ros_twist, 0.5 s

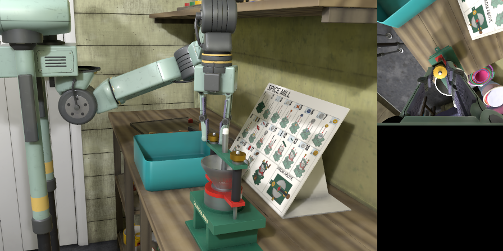R 502 -422 220, 0 0 -100, 85 -52 0, 27. Base. Camera 218 -1175 448, 28 93 -25, 96 -28 1

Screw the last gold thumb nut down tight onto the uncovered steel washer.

twist: {linear: {x: 0.000, y: 0.001, z: 0.000}, angular: {x: 0.00, y: 0.00, z: -2.05}}
gripper: {position: 0.018}
cmd_vel: {linear: {x: 0.000, y: 0.000}, angular: {z: 0.000}}
